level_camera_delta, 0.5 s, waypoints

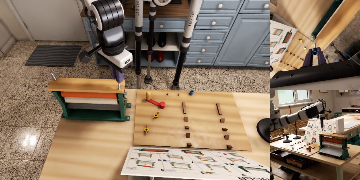R -69 435 382, 1 100 0, -72 1 69, 16. Base. Camera 707, -2 80 60, 100 2 0

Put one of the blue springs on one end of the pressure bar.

R500512500501500501494 B500500500
